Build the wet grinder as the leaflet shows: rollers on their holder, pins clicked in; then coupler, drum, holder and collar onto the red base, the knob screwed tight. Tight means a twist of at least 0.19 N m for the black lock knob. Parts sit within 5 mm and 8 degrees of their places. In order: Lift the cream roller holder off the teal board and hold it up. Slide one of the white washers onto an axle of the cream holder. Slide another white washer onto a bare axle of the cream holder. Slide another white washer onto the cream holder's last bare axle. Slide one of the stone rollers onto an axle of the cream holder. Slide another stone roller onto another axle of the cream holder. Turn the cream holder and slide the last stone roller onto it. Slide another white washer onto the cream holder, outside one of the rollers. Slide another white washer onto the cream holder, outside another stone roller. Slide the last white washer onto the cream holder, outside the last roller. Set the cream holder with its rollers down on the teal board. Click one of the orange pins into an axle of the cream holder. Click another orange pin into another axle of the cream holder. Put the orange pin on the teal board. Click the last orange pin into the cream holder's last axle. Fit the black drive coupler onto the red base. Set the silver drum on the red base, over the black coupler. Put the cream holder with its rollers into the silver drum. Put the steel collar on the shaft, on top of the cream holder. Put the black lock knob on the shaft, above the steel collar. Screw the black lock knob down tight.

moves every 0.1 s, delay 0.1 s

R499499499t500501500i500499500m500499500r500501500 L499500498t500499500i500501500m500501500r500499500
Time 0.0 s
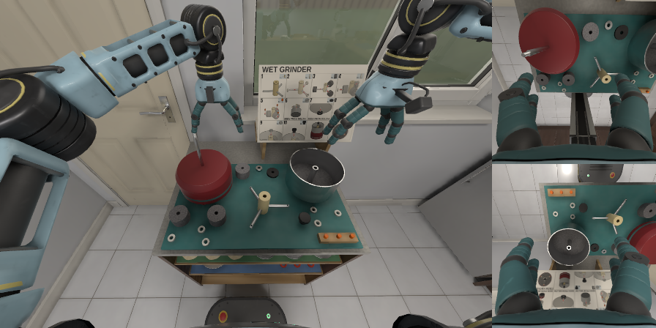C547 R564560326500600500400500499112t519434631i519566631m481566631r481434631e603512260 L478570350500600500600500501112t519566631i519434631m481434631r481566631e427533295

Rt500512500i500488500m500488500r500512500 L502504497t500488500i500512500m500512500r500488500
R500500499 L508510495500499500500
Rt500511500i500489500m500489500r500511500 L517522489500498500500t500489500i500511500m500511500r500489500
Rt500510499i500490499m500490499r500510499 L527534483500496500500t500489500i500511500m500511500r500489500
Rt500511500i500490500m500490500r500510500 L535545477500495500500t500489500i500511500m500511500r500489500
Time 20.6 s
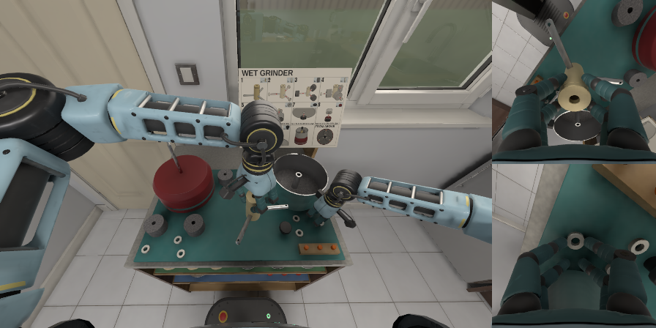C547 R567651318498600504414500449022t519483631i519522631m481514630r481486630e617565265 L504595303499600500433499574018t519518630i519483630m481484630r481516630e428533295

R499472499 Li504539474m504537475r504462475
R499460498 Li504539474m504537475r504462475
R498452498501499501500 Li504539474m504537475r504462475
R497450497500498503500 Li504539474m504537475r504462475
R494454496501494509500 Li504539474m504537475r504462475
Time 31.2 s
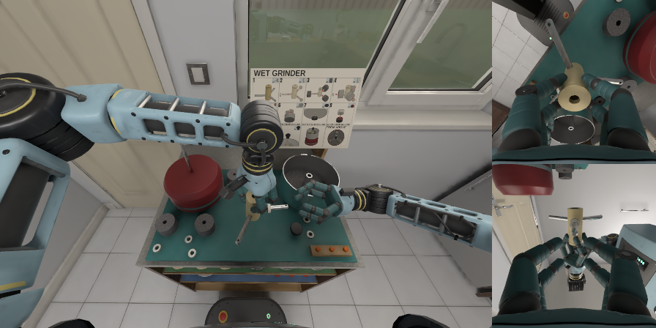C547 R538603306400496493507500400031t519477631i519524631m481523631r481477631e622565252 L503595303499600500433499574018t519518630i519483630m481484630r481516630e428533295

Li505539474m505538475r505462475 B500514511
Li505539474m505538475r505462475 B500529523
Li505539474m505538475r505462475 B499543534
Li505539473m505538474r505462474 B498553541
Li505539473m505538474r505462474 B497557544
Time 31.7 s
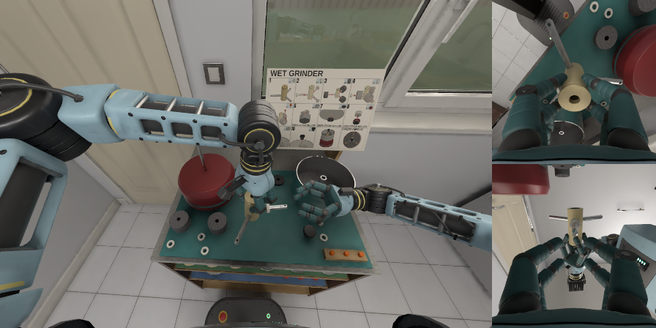C547 R536604306400495493507500400031t519477631i519524631m481523631r481477631e619565252 L502595303499600500433499574018t519518630i519483630m481484630r481516630e424533295

Li505539474m505538475r505462475 B498556542
Li505539474m505537475r505462475 B498549537
Li505539474m505537475r505462475 B499537530
Li505539474m505538475r505462475 B499523519
Li505539474m505538475r505462475
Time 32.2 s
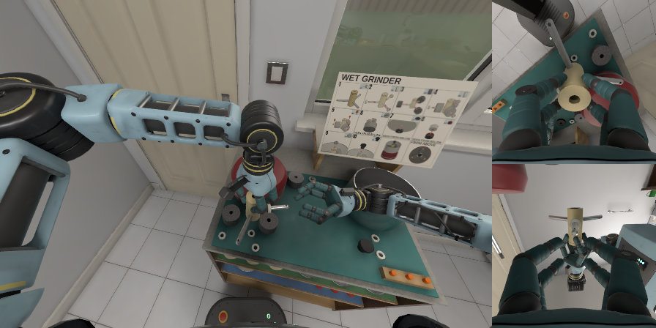C547 R538603306400496493507500400031t519477631i519524631m481523631r481477631e624565252 L504595303500600500433500574018t519518630i519483630m481484630r481516630e430533295

Li505539474m505538475r505462475
Li505539474m505538475r505462475
Li505539474m505538475r505462475
Li505539474m505538475r505462475
Li505539474m505538475r505462475
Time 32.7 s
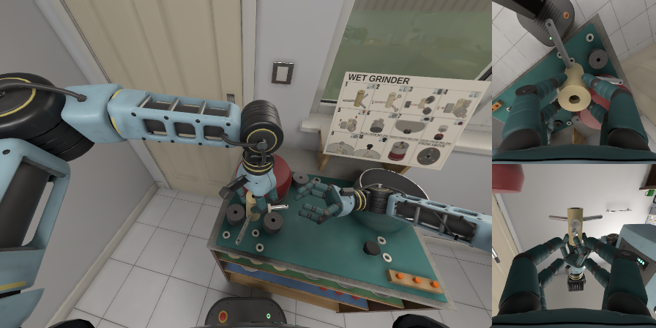C547 R537604306400496493507500400031t519477631i519524631m481523631r481477631e621565252 L503595303499600500433499574018t519518630i519483630m481484630r481516630e427533295

Li505539474m505538475r505462475
Li505539474m505538475r505462475
Li505539474m505538475r505462475
Li505539474m505538475r505462475
Li505539474m505538475r505462475
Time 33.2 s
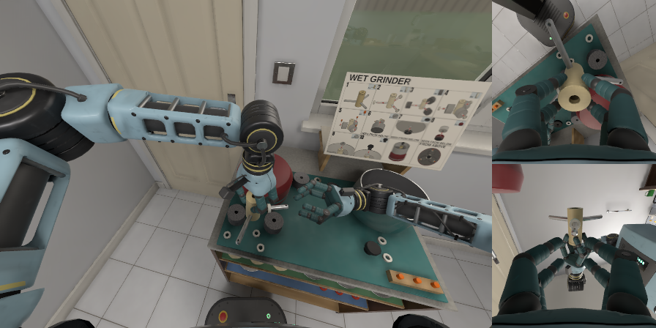C547 R538603306400496493507500400031t519477631i519524631m481523631r481477631e622565252 L504595303499600500433499574018t519518630i519483630m481484630r481516630e428533295

Li505539474m505538475r505462475
Li505539473m505538474r505462474
Li505539473m505538474r505462474
R502501498503499498500 L499499499500503500500i505539474m505538475r505462475
R506502497508498496500 L499499500500508500500i505539474m505538475r505462475
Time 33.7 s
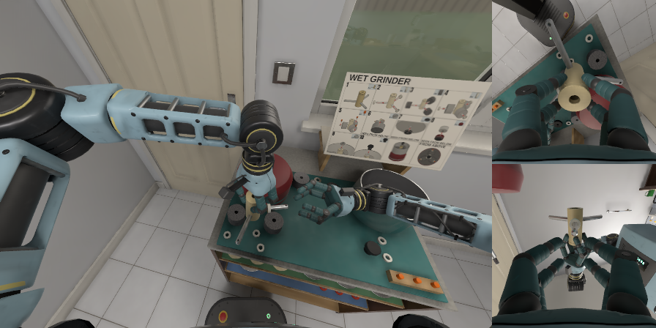C547 R538603306400496493507500400031t519477631i519524631m481523631r481477631e622565252 L503595303499600500433499575018t519518630i519483630m481484630r481516630e428533295

R514505495516497493500 L498499501500516500500i505539474m505538475r505462475
R522507492525495489500 L498499502500525500500i505539473m505538474r505462474
R529510490532494486500 L498498503500533500500i505539473m505538474r505462474
R534511489537492483500 L498498503500537500500i505539474m505538475r505462475
R536512488539491482500 L498499503500539500500i505539474m505538475r505462475
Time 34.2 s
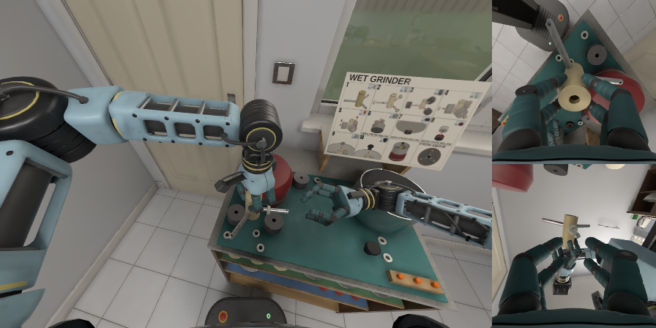C547 R544606304401508489513523403031t519477631i519524631m481523631r481477631e623563249 L503595304499600500453500588018t519518630i519483630m481484630r481516630e428534295

R536512488539491481500 L497499503500540500500i505539474m505538475r505462475
R536512488539490482500 L497499504500541500500i505539473m505538474r505462474
R536512487538487482500 L497499504500541500500i505539473m505538474r505462474
R537512488536483483500 L498499504500541500500i505539474m505538475r505462475
R537512488533478482500 L498498504500540499500i505539474m505538475r505462475
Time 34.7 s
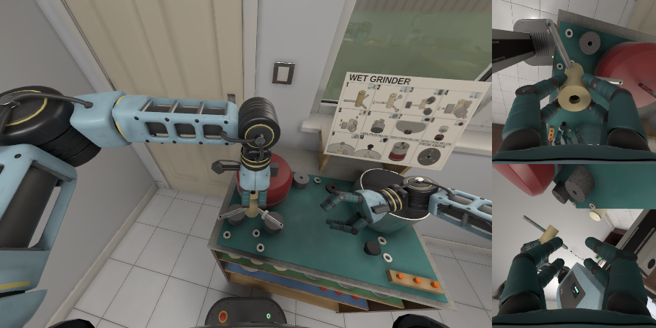C547 R559612300408539490534563431031t519477631i519524631m481523631r481477631e625557238 L503595306499600500507500600018t519518630i519483630m481484630r481516630e427537296

R536513488531475482500 L498498504500540499500i505539474m505538475r505462475
R536513488530472482500 L498498504500541500500i505539473m505538474r505462474
R536513488530471482500 L497499504501541500500i505539473m505538474r505462474
R536513488529471482500 L498499503501541500500i505539474m505538475r505462475
R536513488529471482500 L498499504500541500500i505539474m505538475r505462475
